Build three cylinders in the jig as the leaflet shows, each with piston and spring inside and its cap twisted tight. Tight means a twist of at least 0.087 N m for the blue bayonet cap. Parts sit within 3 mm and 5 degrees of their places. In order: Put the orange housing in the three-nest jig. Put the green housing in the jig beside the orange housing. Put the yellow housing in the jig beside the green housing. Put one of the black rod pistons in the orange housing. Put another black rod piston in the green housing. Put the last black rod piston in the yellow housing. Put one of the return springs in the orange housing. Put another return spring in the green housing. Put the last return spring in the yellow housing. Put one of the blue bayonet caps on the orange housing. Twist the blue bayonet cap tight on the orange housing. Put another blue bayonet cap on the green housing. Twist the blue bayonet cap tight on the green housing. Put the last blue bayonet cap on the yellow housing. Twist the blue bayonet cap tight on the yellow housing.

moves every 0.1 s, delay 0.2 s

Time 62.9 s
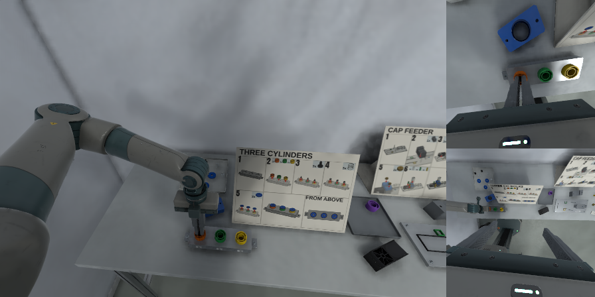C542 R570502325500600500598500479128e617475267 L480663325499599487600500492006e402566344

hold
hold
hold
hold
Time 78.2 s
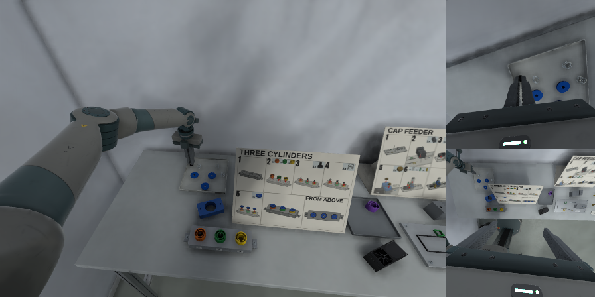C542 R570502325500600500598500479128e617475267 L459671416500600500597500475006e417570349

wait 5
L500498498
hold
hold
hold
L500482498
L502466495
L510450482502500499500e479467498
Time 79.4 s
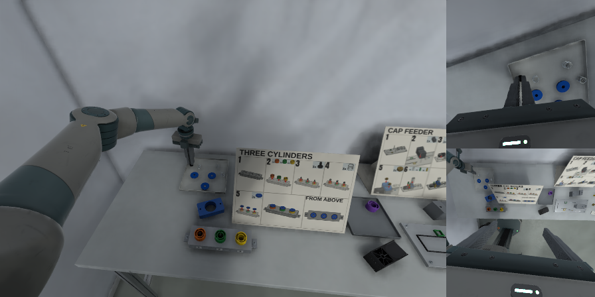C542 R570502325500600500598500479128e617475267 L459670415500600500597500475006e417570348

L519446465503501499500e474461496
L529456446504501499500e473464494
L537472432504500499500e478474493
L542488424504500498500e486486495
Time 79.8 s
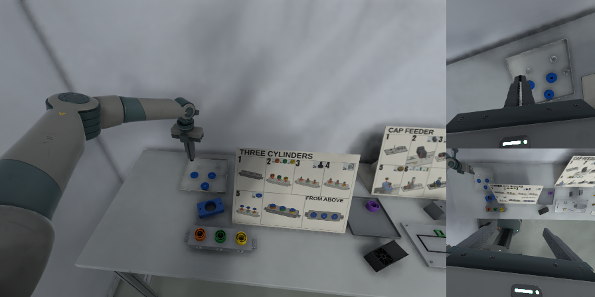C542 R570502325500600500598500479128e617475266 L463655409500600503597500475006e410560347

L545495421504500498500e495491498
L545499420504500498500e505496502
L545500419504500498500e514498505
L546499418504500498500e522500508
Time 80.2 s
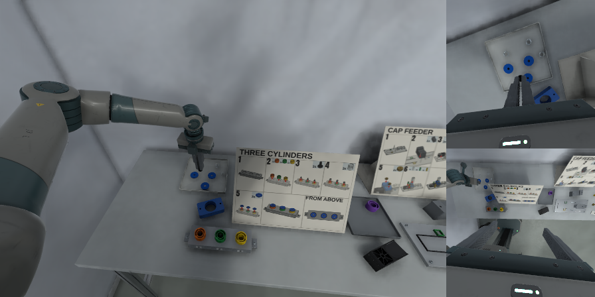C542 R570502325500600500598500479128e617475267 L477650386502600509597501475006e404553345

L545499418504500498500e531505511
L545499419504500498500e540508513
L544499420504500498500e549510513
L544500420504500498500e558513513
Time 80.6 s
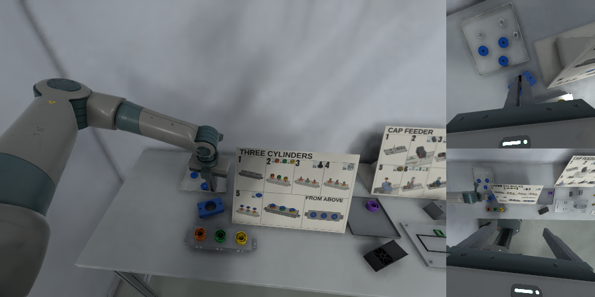C542 R570502325500600500598500479128e617476267 L492650359503599515597501475006e409553348

L544501421504500498500
L541506427503500499500
L536511436
L525518457501501500500
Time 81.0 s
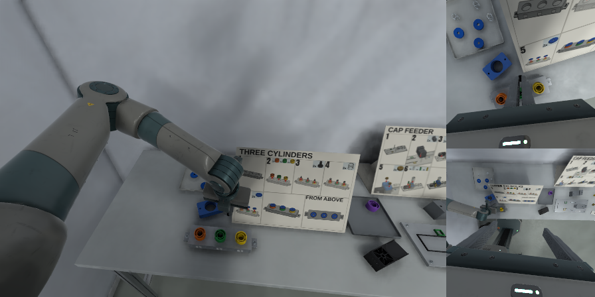C542 R570502325500600500598500479128e617475267 L507650333505598520597500475006e427556352

L515522480
L506518495
L501510500500500499500
hold
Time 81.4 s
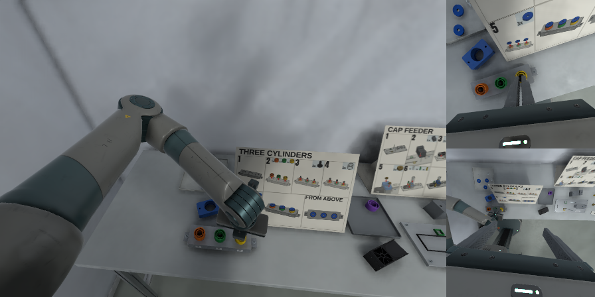C542 R570502325500600500598500479128e616475267 L515656320505597522597501475006e446565353

hold
hold
hold
hold
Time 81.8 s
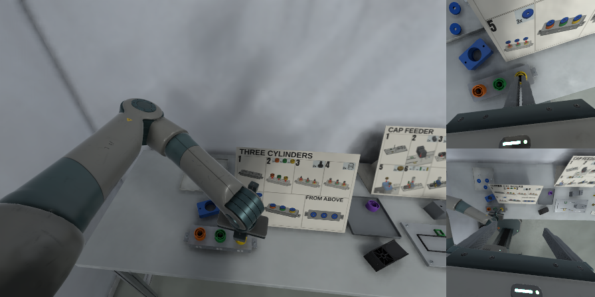C542 R570502325500600500598500479128e616475267 L516658321506597522597500475006e446567353

hold
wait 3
L499501500
L499503500
L499505500
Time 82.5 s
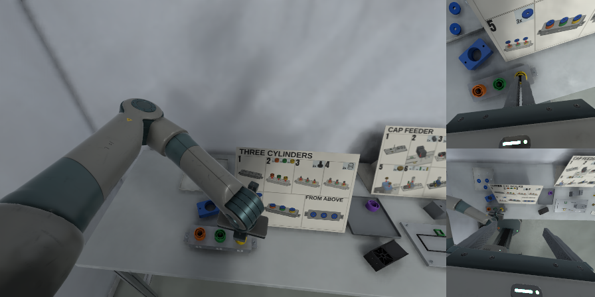C542 R570502325500600500598500479128e616475267 L516658321506597522597500475006e446567353

L499505499
L499505498e502502499
L499504496
L499503496498500501500
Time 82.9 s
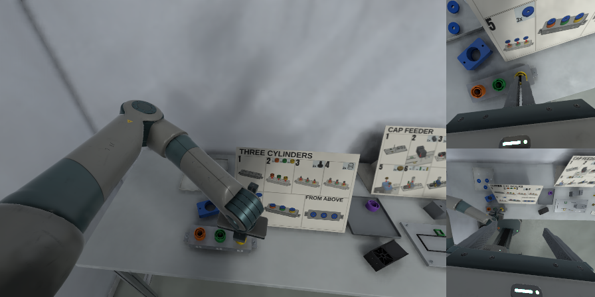C542 R570502325500600500598500479128e616475267 L516659321506597522597500475006e446568352

L499502497495500501500
L499502499492500502500
L499503501490500502500
L500504502490500503500
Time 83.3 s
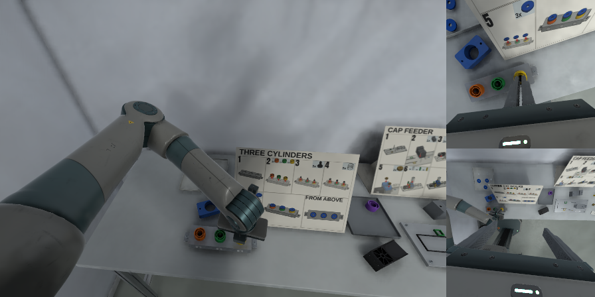C542 R570502325500600500598500479128e616475267 L515661320505598519597500475006e446569352

L500504502490500502500
L501504502490500502500
L500504501491500502500
hold
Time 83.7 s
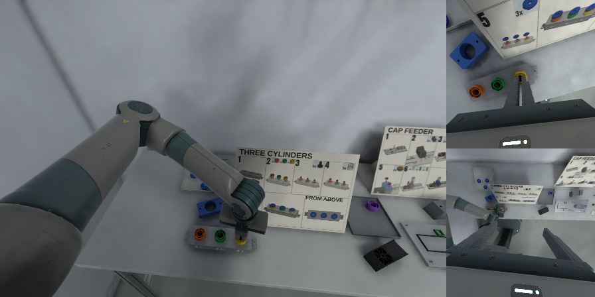C542 R570502325500600500598500479128e616475267 L516663321501600505597500475006e443568352

L499501500497500501523
hold
hold
hold
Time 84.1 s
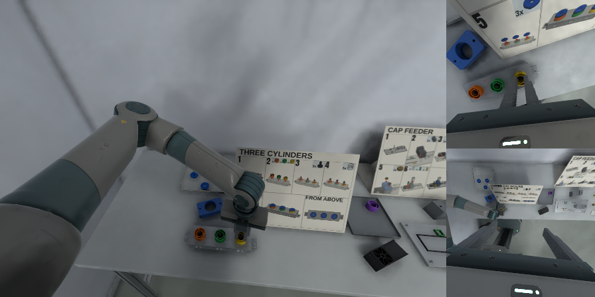C542 R570502325500600500598500479128e617475267 L516663321500600500597500475029e442569352

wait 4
L499500499
hold
hold
hold
L498484501e497485502
L494468506500499500500
L484454523500498500500
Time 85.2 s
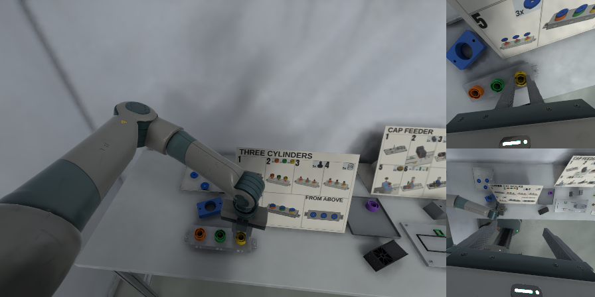C542 R570502325500600500598500479128e617475267 L516664321500600500597500475029e442569352

L473452541500497500505
L463458557500496500500
L457466566500495500500
L454473570500495500500
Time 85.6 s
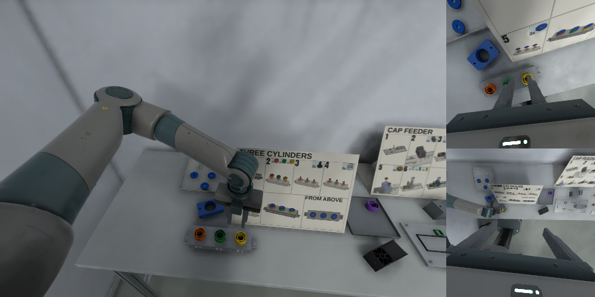C542 R570502325500600500598500479128e616475267 L510650330500600500597500477034e435559353

L454478573500495500500e450483488
L460484576500495500500e464489490
L468490579501495500500e480495494
L480498582501495500500e499504500
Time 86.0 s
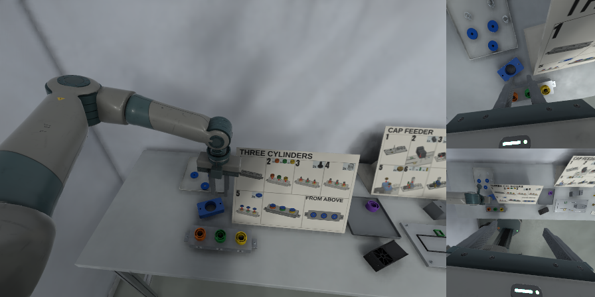C542 R570502325500600500598500479128e617475267 L496641353500600499598500482034e416551349

L491506583501495501500e519510506
L512519576501495501500e541518512
L528532565501496501500e558526513
L533546546502497500500
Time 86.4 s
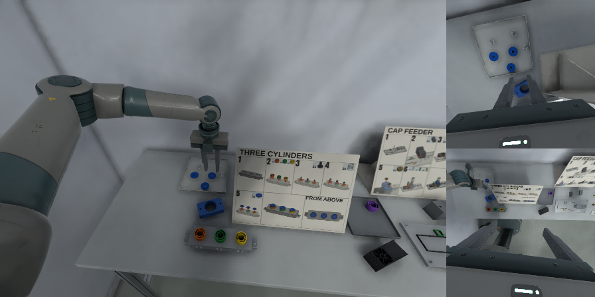C542 R570502325500600500598500479128e617475267 L489641381500600499599500488034e412551348

L526554528502498500500
L515551515
L507540508
L503525504
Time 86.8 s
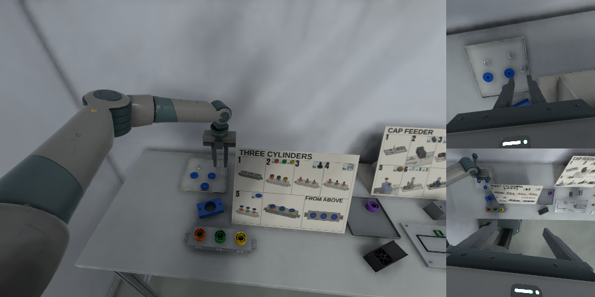C542 R570503325500600500598500479128e617475266 L497656396500600498600500492034e428561352

hold
hold
hold
hold
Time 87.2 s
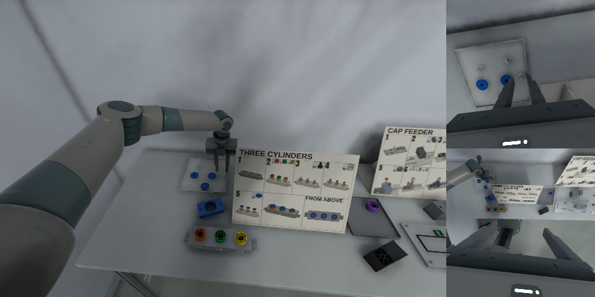C542 R570502325500600500598500479128e617475267 L499665398500600500600500492034e433568352

hold
hold
L501506498
L502513498
L502517498
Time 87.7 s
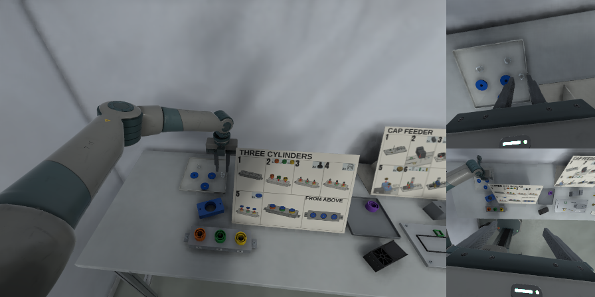C542 R570502325500600500598500479128e617475267 L499665398500600500600500492034e433568352

L501516498
L500511499
L499507499500500500490
L499504499
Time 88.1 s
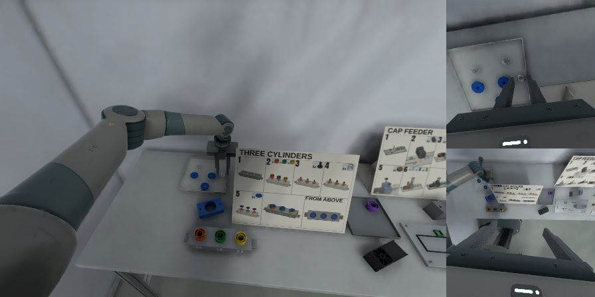C542 R570502325500600500598500479128e617475267 L499670398500600500600500492034e435571351

hold
hold
hold
L500499499500500500487
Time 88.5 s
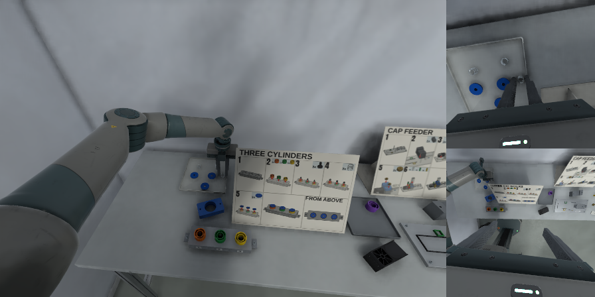C542 R570502325500600500598500479128e617475267 L499672398500600500600500492024e435573351

hold
hold
hold
L499499499501500500493
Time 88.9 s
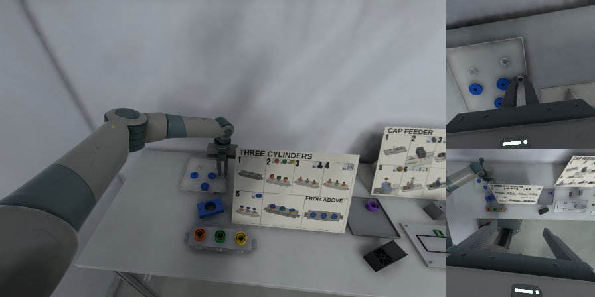C542 R570502325500600500598500479128e617475267 L499672398500600499600500492017e435573351

L499499499501500500504
hold
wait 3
L499483498e501488503
L497465496
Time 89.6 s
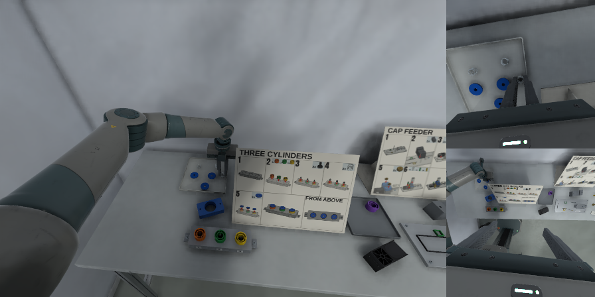C542 R570502325500600500598500479128e617475267 L499672398500600500600500492017e435573351

L488445489
L477439476
L466451457499500500500e447465493
L461469438
